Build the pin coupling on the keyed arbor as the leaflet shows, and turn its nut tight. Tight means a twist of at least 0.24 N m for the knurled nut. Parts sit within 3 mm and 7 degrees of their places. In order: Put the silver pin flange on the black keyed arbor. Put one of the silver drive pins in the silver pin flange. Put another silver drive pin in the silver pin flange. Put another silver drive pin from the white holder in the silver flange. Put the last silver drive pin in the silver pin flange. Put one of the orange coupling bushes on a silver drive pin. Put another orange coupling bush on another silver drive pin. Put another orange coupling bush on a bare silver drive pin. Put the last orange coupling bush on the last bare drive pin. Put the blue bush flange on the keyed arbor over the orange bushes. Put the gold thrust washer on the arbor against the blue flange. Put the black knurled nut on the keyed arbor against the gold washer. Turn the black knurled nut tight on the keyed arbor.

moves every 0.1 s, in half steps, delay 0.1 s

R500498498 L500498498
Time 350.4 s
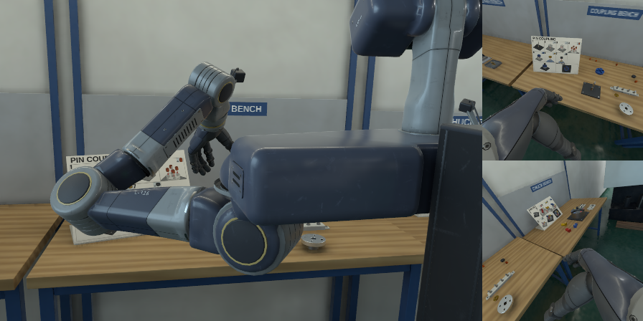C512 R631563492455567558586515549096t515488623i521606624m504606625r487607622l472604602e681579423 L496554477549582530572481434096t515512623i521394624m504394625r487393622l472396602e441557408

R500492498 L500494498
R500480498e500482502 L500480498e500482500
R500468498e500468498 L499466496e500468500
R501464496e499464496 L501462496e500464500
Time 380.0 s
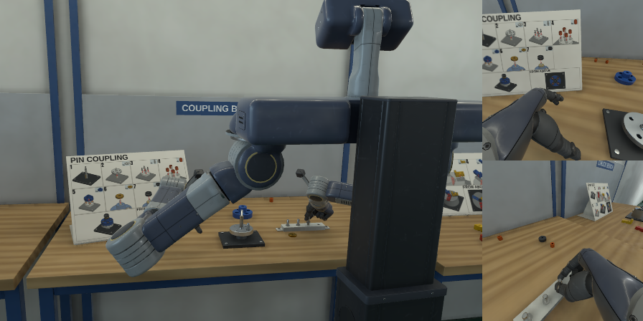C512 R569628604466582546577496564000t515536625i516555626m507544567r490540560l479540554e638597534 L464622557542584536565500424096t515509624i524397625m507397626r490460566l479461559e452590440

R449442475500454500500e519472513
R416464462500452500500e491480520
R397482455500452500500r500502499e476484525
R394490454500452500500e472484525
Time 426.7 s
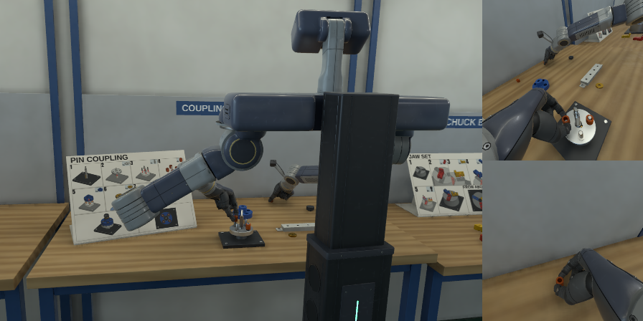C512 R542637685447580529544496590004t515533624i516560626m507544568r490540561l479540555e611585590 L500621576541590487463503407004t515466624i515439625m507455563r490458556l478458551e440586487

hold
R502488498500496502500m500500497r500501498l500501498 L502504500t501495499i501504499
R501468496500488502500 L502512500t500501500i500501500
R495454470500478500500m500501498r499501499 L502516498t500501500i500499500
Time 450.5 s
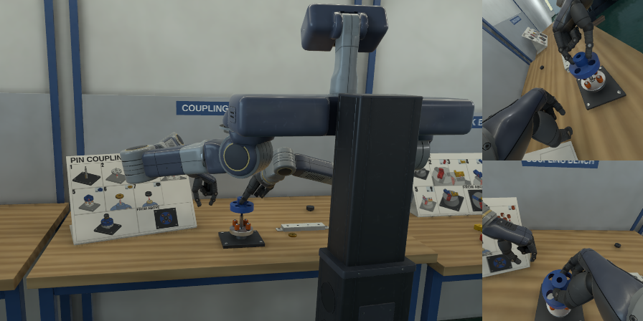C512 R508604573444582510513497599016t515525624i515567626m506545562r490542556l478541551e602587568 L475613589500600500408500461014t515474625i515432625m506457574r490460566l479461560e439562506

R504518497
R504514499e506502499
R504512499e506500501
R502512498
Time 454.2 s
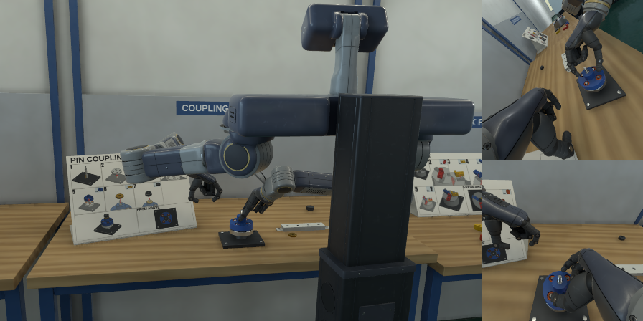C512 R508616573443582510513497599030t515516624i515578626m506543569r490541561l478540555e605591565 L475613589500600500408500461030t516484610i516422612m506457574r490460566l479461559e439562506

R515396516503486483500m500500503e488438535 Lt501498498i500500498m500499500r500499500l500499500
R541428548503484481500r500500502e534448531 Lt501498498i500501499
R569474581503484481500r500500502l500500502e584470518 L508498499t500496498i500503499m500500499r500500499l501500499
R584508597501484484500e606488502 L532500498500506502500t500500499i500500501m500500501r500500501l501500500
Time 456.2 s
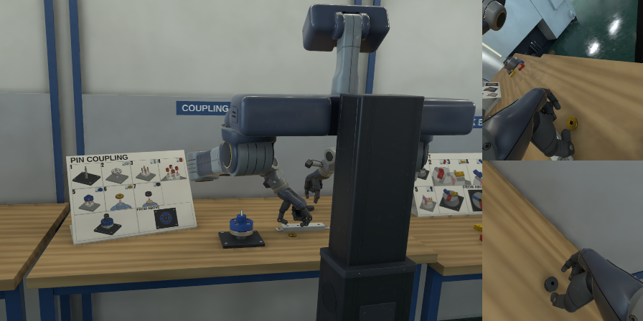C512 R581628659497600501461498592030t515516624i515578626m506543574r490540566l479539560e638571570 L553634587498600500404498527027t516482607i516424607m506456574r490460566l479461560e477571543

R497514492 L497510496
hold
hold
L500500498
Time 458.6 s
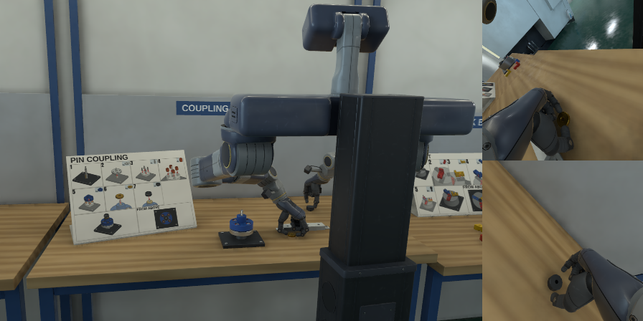C512 R580632659499600501460498592030t515516624i515578626m506543574r490540566l479539560e636573570 L552642588498600500404498528016t517475607i517433608m506456574r490460566l479461560e479575543

Lt500499499i500504499m500500499r500500499l500500499
Lt500497498i501506498m500500497r500500497l500500497
Lt500495499i501506498
Lm500500497r500500497l501499497
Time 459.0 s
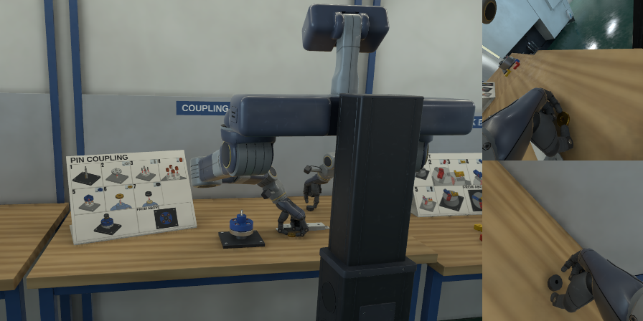C512 R580632659499600501460498592030t515516624i515578626m506543574r490540566l479539560e636573570 L552642588498600500404498528014t517474606i517434607m506456573r490460565l479461558e479575543

Lt501494498i501506498m500500497r500500497
L500496498t501494498m500500497r500500497l501499498
L500482498500498500500i501507498m500500497r500500497l500500498
L495462497500492500500
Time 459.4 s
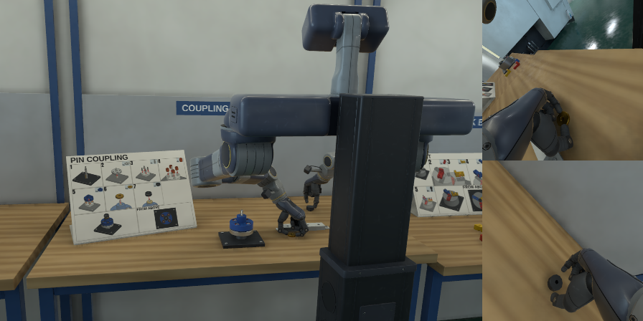C512 R580632659499600501460498592030t515516624i515578626m506543574r490540566l479539560e636573570 L552642588497600500404498528014t517474606i517434607m506456569r490460561l479460555e479575543

L474442488502478500500m500500497r500499497l500500498
L446430481502466498500e418468464
L422424473500462498500m500500497l500499498e405462448
L409424469500462500500m500500497r499499498e405460436
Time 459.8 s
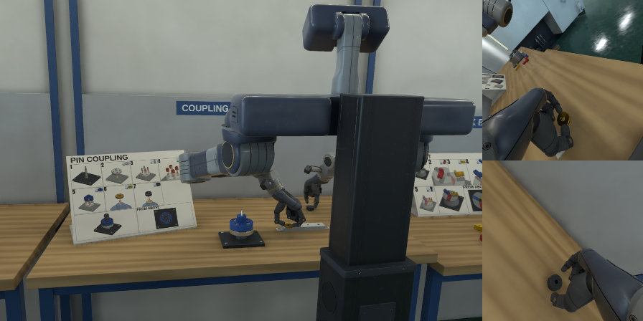C512 R581632659499600501460498592030t515516624i515578626m506543574r490540566l479539560e636573570 L546631586498600501401498513014t518474607i517434608m506456566r490459558l479460553e468570538

L405426468500460500500e412462426
L403426468498460500500e421462419
L403428468498460500500e432462415
L407434468498460500500e442464411
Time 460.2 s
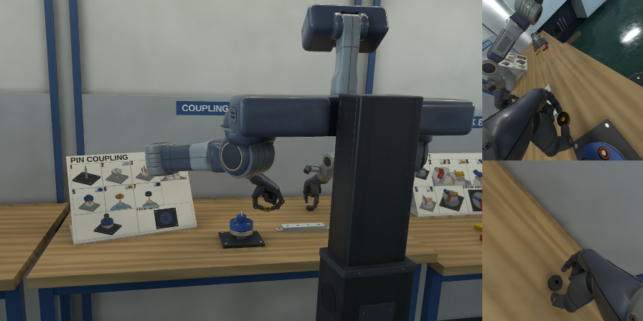C512 R580632659499600501460498592030t515516624i515578626m506543574r490540566l479539560e636573570 L526614579498600500402498483014t518474607i517434608m506456563r490458556l478459551e448561522

L418464472498458500500e455472417
L435498479500456500500e469484428
L465520488500466500500
L491528495498482500500
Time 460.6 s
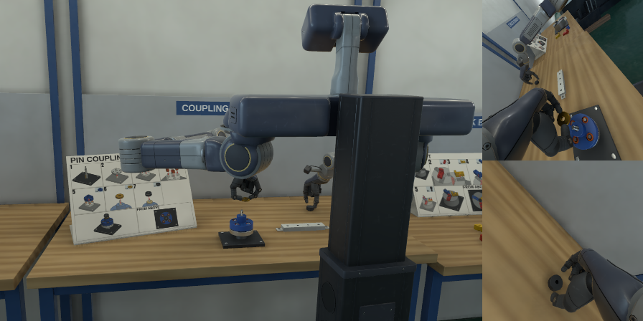C512 R580632659499600501460498592030t515516624i515578626m506543574r490540566l479539560e636573570 L508606574498600499412498452014t518474607i517434608m506456563r490458556l478459551e437555503

L502524500
L500514500500498502500
hold
L501500496
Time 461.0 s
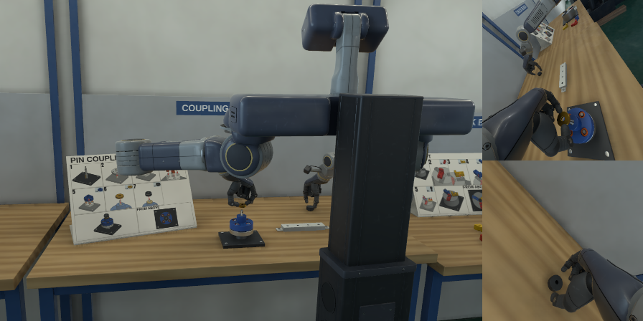C512 R580632659499600501460498592030t515516624i515578626m506543574r490540566l479539560e636573570 L506611574498600498417498445014t518474607i517434608m506456563r490458556l478459551e436556501

hold
hold
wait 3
L502500500
hold
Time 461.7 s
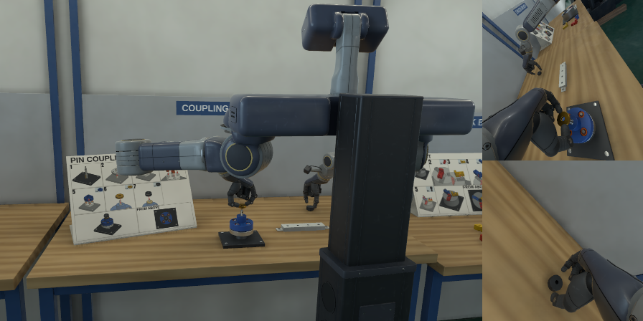C512 R580632659499600501460498592030t515516624i515578626m506543574r490540566l479539560e636573570 L506612573498600499417497445014t518474607i517434608m506456563r490458556l478459551e436556501

hold
hold
R502508498t500505500i500494500 L500502498492500499500
R502518498 L500506498486500499500
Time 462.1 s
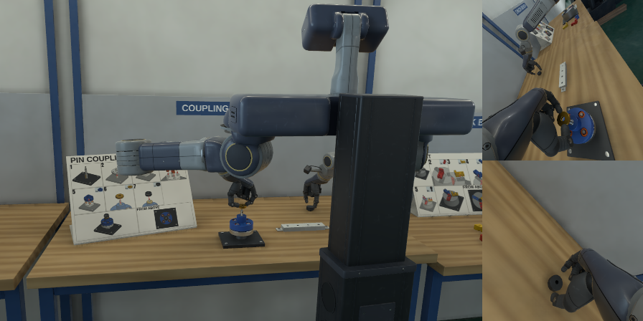C512 R580632659499600501460498592029t515516624i515578626m506543574r490540566l479539560e636573570 L506612573498600498417497445014t518474607i517434608m506456563r490458556l478459551e437556501

R500522498t500505500i500493500 L502508498489500498500
R499520496t500504500i500493500 L502508498
R501510496t500504500i500493500 L502508498t499495498i501507497m500499500r500499500
R502502498t500504500 L500506498
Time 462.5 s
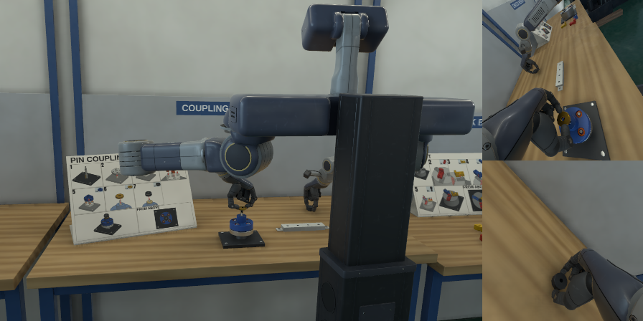C512 R580637659499600501460498592019t515522624i515569626m506543574r490540566l479539560e635575569 L507614573499600491417494445014t518474607i517434608m506456563r490458556l478459551e437557504

Rt500501500 L500506498
Rt500505499i501493498m500500499l500501499 L500506498
Rt501510498i502488497m500500497r500500497l500500498
Rt501512497i502487496l501500497
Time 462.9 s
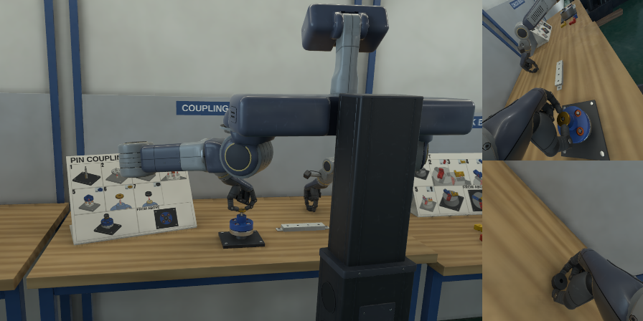C512 R580637659499600501460498592017t515523625i515567626m507543574r490540566l479539559e635576569 L506616573499600491417494445014t517474607i517434608m506455563r490457556l478459551e438558504

Rm500500497r500500497l501500497 L502498498
Rm500500497r500500497
R499494496500498500500m500500497r500500497l501500498 L502500498t500496498i501505497
R497476492500494500500m500500497r500500497l500500498 L502506498t500499499i500502499
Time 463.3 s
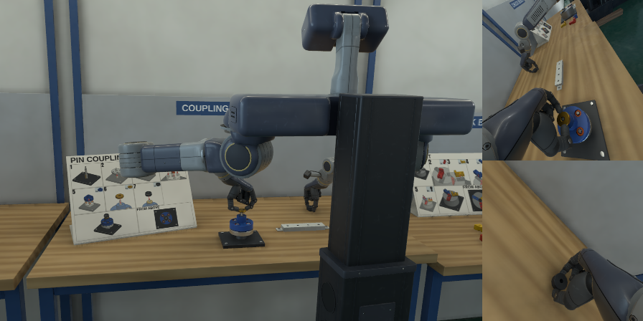C512 R580637659499600501460498592017t515523624i515566625m507544569r490540561l479539556e635576569 L506616573499600491417494445014t517474607i517434608m506455563r490457556l478459551e438558504

R489454486502490500500e513480504 L502514498t500501500i500499500
R466448457502474500500m500500497r500501497l500501498e522482498 L500514498t500503500i500498500
R438452424500460500500e521492494 L499512496t499504501i499496500
R422458406500454500500m500500497l500501498e515496495 Lt499507500i499492500m500501503r500501502l500501502
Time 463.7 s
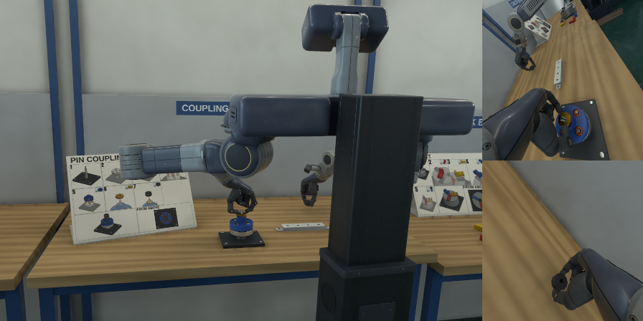C512 R575629652499600502447498585017t515523624i515566625m507544566r490540558l479540553e639573569 L507618573499600491417494445017t517476607i517432608m506455563r490457556l478459551e438560504

R417462401500454500500e506498499 L500498498t499506500i499493500m500501507r500501504l500501504e503492508
R415464399498452500500m500501498r500501499l500501499e496496503 L500494500t500504499m500502507r500501503l500501503
R415466399498448500500e489496506 L502490498i500498500m500500506r500501506l501501505
R415466397498448500500e478496512 L502472498500498500500m500500505
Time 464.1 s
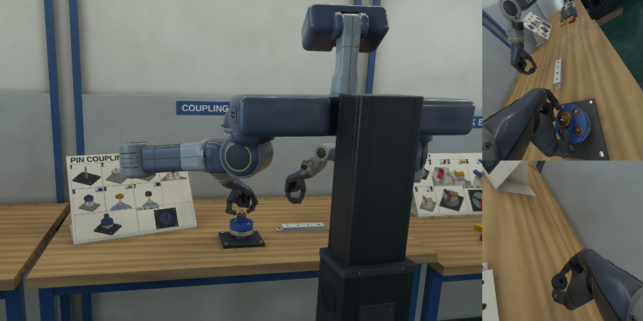C512 R557621631499600501421498561017t515523624i515566625m507544563r490541557l478541552e641572568 L506618573499600491417494445026t516482607i516425608m506457570r490459560l478460555e438559504

R413464398498448500500i502489497r500501499l500501499e468494516 L498454498500490498500r500501505l501501504
R415464399500448500500e461492519 L481454495500466490500r500500502l500500502
R415466399500448500500e453492521 L456466494503442481500r500500501
R415466397500448500500e443490522 L419478490502436479500
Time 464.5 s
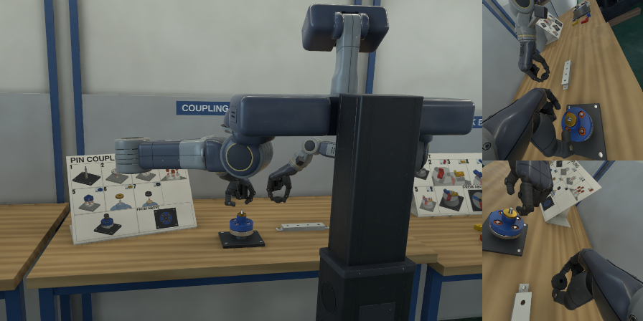C512 R538614609499600501403499525017t515523624i515566625m507545563r490542556l478542551e636571571 L504610573506600492428498431027t516482606i516424608m506457574r490460566l479461559e436555500

R415464397498448500500e435488522 L388486487502438479500
R415464399498452500500e426488519 L376494487502432479500
R418468403500454500500e422486516 L376498487502428477500
R422472406500454502500e419484512 L378498485502426477500
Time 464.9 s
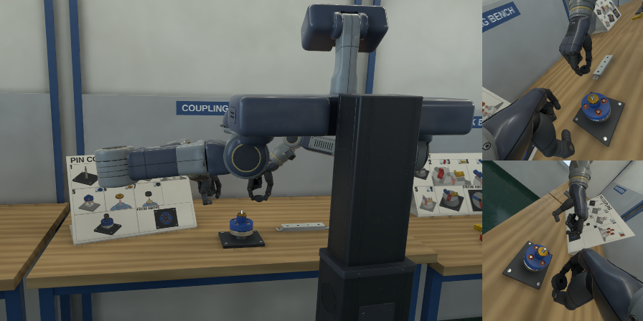C512 R519606587499600500401499488017t515523624i515566625m507545563r490542556l478542551e622568576 L480607571524597501472508404027t516482606i516424608m506457574r490460566l478461560e433557475

R432482415498456502500 L378498485502424477500
R458502447498470500500 L379498485502422477500
R486520478498484500500 L382498486502424477500e514490451
R501520496 L382498486502432479500e510488466
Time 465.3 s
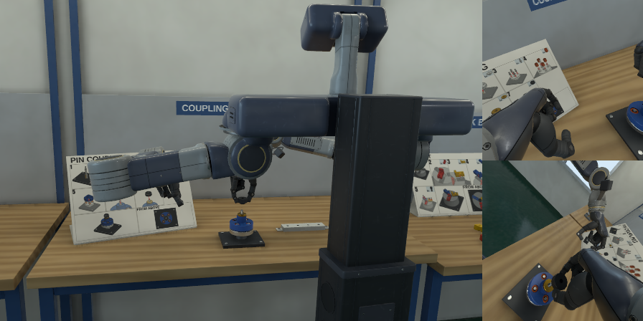C512 R506605573499600499408499461017t515523624i515566625m507545563r490542556l478542551e606566577 L453607569535591521531510405027t516482606i516424608m506457574r490460566l478461560e437559457

R504510499 L386500488503438481500e507492481
L410506487503438481500e505498491
R502500498 L439512490501438484500e503508493
L473526495502456487500e502522502
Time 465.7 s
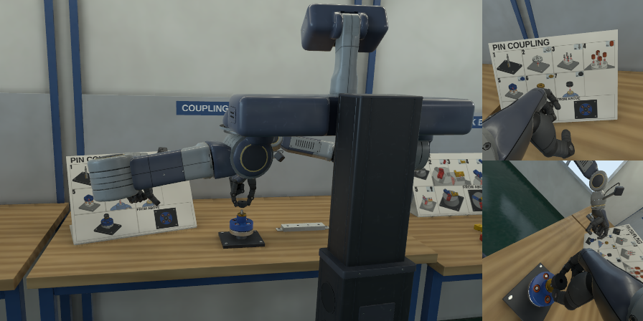C512 R506607573498600499409498460017t515523624i515566625m507545563r490542556l478542551e606568577 L430608567534585540572503431027t516482606i516424608m506457574r490460566l478461560e439557450

L496534499501478494500
L504524499500490498500
hold
hold
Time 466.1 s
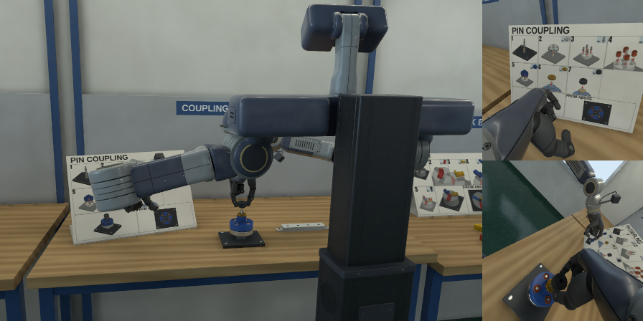C512 R506607572498600499408498460017t515523624i515566625m507545563r490542556l478542551e606568577 L428614567531583546583500444027t516482606i516424608m506457574r490460566l478461560e439562451

hold
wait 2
R506500499 L504498499
R506500501
hold
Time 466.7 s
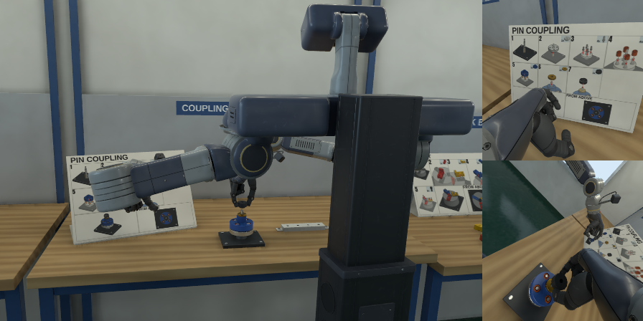C512 R507607573498600499408498460017t515523624i515566625m507545563r490542556l478542551e606568577 L428614567531584545583500444027t516482606i516424608m506457574r490460566l478461560e440562451

L504496497
hold
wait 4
R501500496502500502500
R501504496
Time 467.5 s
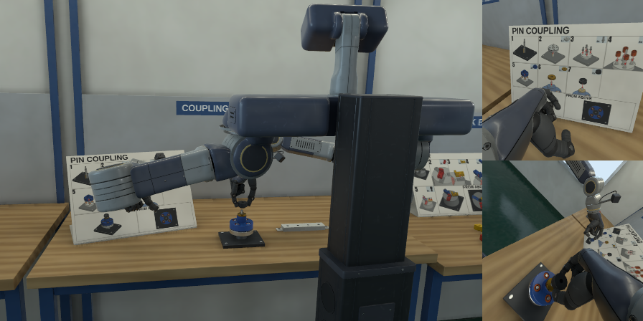C512 R507607573498600499408498460017t515523624i515566625m507545563r490542556l478542551e606568577 L428613567531584545583500444027t516482606i516424608m506457574r490460566l478461560e440562450

R502508498
R502508500
R504508497t502512497r499501500
R504508497
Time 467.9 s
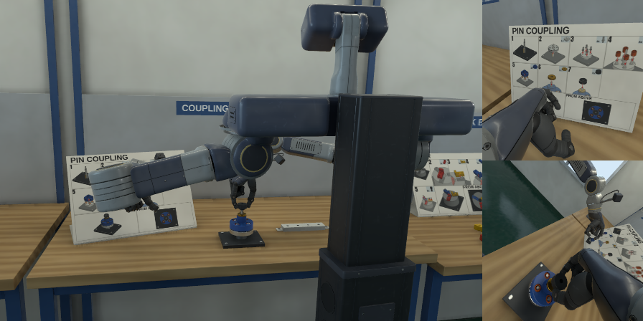C512 R506609572498600500408498460017t515523624i515566625m507545563r490542556l478542551e606569576 L428613567531584545583500444027t516482606i516424608m506457574r490460566l478461560e440562450

R504508497
R502510498
hold
R504500497
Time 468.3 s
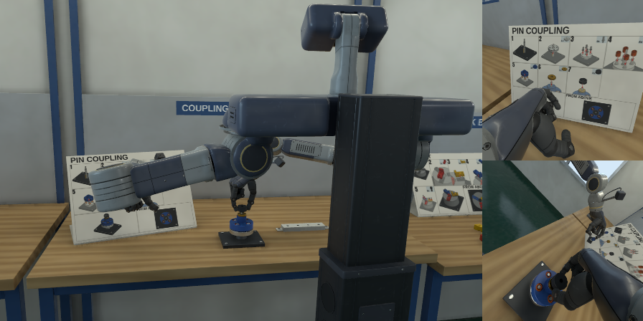C512 R506611573498600500408498460017t516523624i515567625m507545563r490543556l478542551e606570576 L428613567531584545583500444027t516482606i516424608m506457574r490460566l478461560e440562450

hold
hold
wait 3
R504498497500534502500t501506499i501494499
R504500497500570500500t500499500i500499500
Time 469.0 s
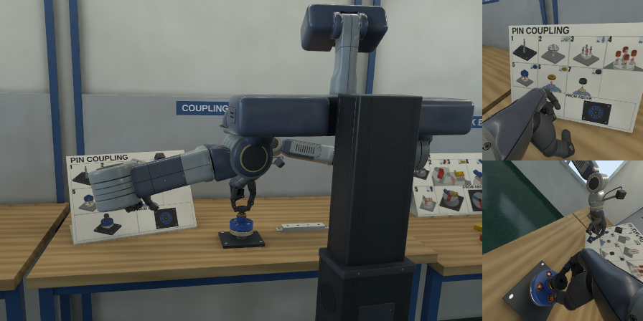C512 R506612573498600500407498463017t516523624i515567625m507545563r490543556l478542551e606571576 L428613567531584545583500444027t516482606i516424608m506457574r490460566l478461560e440562450

R504498497500584500500i500502500e519522493
R504498497500588502500t501497500i500503500e496562476
R502498502502592502500t501496500i500503500e474580466
R502498502502600500500t500492500i500509500m500499503r500499502l500499501
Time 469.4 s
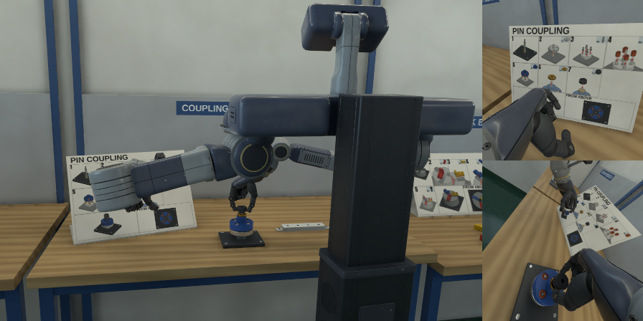C512 R507612572498600501403498525021t516521624i515570626m507545563r490543556l478542551e610577574 L428613567531584545583500444027t516482606i516424608m506457574r490460566l478461560e440562450

R502498502500602500500t500488501i500514500m500499506r500500504l501497503
R502498500502590502500t500492501m500500506r500499504l500499504
R505500495502570500500t500496500m500500506r500498506l500500505
R512500486498538498500m499500505r500498505l501499505
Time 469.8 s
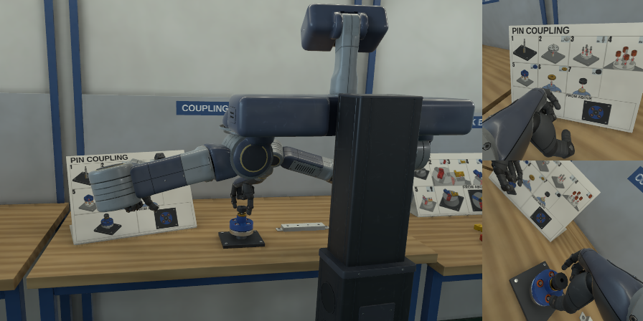C512 R507612573498600502442497581039t516510625i515584626m507544569r490542560l478540554e598584569 L428613567531584545583500444027t516482606i516424608m506457574r490460566l478461560e440562451

R516500475r500499504
R519500468498500498500t499499500m500500502l501499503 L504498499
R522500474500496498500r500500502
R526500497500490498500i500496500m500500501
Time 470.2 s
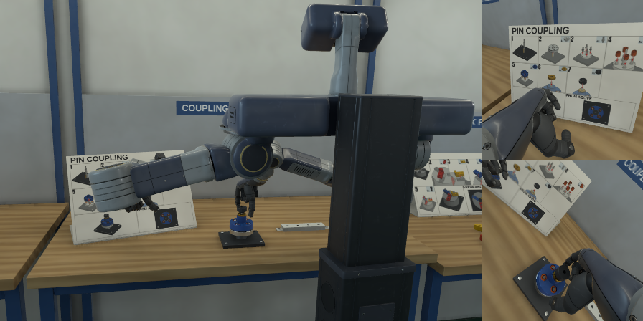C512 R510612568499600501450499587043t515509624i515591625m506543574r490540565l479539559e595586567 L428613567531584545583500444027t516482606i516424608m506457574r490460566l478461560e440562451

R534500508500482498500i499490500
R542498486500480498500i499488500
R538498465500478500500i500488500e538508499
R510500466498478500500i501488500e516500501
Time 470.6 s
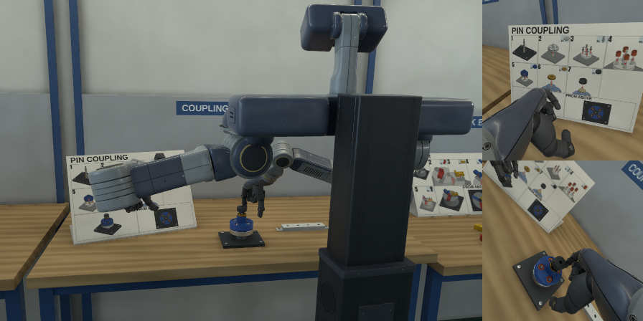C512 R517612567500600501441499580042t515509624i513589625m506543574r490540566l479539560e602588568 L428613568531584545583500444027t516482606i516424608m506457574r490460566l478461560e440562450

R483500475498478500500i503491500
R477502474500476500500
R476502480500476500500i502504501
R467502510500476498500i501507501
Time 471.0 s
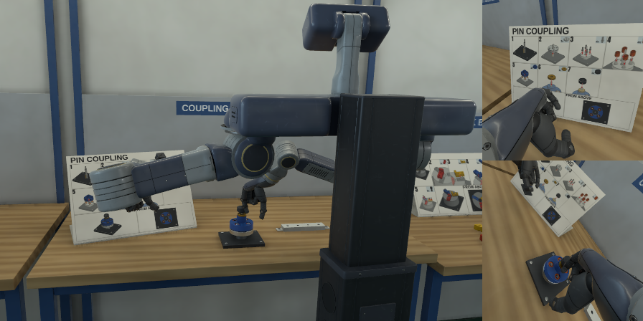C512 R515612561499600501428499570035t515509624i515576625m506543574r490540566l479539560e604588568 L428613567531584545583500444027t516482606i516424608m506457574r490460566l478461560e440562451

R472498535500478500500i500506501
R501498538500480500500i499508501
R525498538500482500500i498509500
R530498545502482500500i498507500
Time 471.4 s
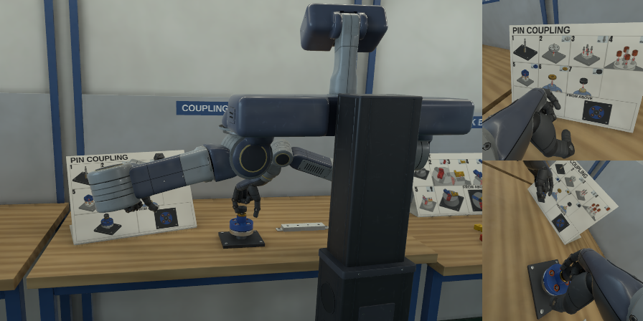C512 R510612565500600500417500556039t515509624i519584626m506544574r490540566l479539560e605586569 L428613567531584545583500444027t516482606i516424608m506457574r490460566l478461560e439562451

R532500545502484500500i495499499e543492504
R548500516500482500500i495492500e551498499
R551498487500480500500i497490500
R523498471500480500500i500490500
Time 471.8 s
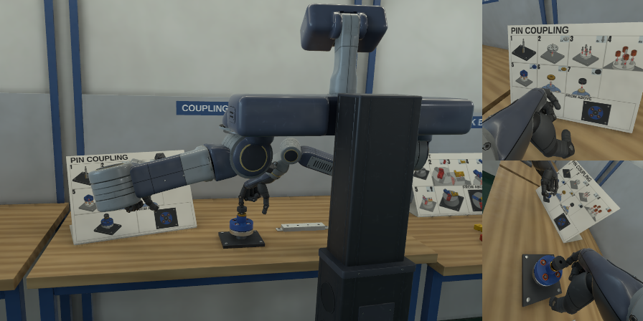C512 R518612572500600501410500544043t515509624i513591625m506544574r490540566l479539560e615586569 L428614568531584545583500444027t516482606i516424608m506457574r490460566l478461560e439562451

R496498468500478500500i502490500
R489500463500476500500i502495500
R484500468500476500500i501503501
R466502492498478500500i501506501
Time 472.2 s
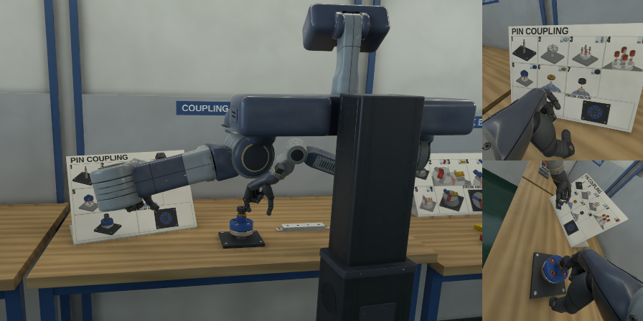C512 R519612566500600501405499530036t515509624i514576625m506543574r490540566l479539560e618586568 L429613567531584545583500444027t516482606i516424608m506457574r490460566l478461560e440562451

R458500516500480500500i501507501
R480500534500480500500i500510500
R504498544500480500500i499511500
R509498553502482500500i498508499
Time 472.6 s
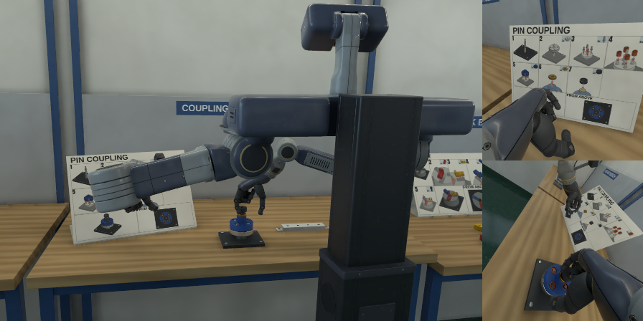C512 R513612568500600500401500513040t515509624i518585626m506543574r490540566l479539560e613584570 L428613567531584545583500444027t516482606i516424608m506457574r490460566l478461560e439562451

R513498551502482500500i498500500
R538498530500482500500i497494500e527494501
R552498507500482500500i498492500e540500497
R532500484500480500500i499488501e522502496
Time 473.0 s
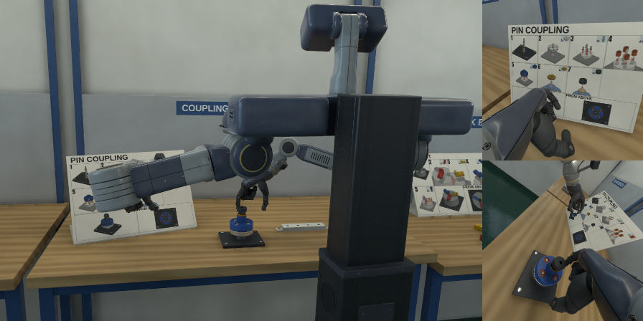C512 R517612577500600500400500500045t515509624i513595624m506544574r490540566l479539560e616582571 L428614568531584545583500444027t516482606i516424608m506457574r490460566l478461560e439562451

R511500468500478500500i502488501
R507500458500476500500i502493501
R499502460500476498500i502500501
R471502477500476498500i502504501
